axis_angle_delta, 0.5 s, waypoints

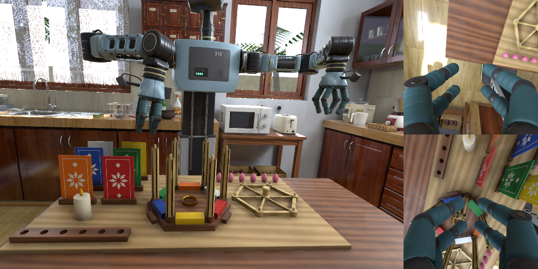R 488 -277 245, 4 -16 -99, -99 -16 -2, 16, tips 19 -16 130, 19 17 131, -19 13 129, -19 -13 129. L 445 373 304, 0 0 -100, 0 -100 0, 32, tips 19 24 131, 19 -24 131, -19 -24 131, -19 24 131. Base. Camera 1060 -259 347, -95 24 -20, 23 97 4

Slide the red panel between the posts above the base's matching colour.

right position: -2.3 -7.5 -4.2; rotation: 0.44 -0.04 -0.90 20.4; gripper: 1.7; thumb: 0.0 -0.1 0.1; index: 0.0 0.0 0.0; middle: 0.0 0.3 0.1; ring: 0.0 -0.4 0.1
left position: 0.0 0.0 0.0; rotation: 0.69 -0.72 0.05 0.1; gripper: 3.2; thumb: 0.0 0.0 0.0; index: 0.0 0.0 0.0; middle: 0.0 0.0 0.0; ring: 0.0 0.0 0.0
base: 0.0 0.0 0.0
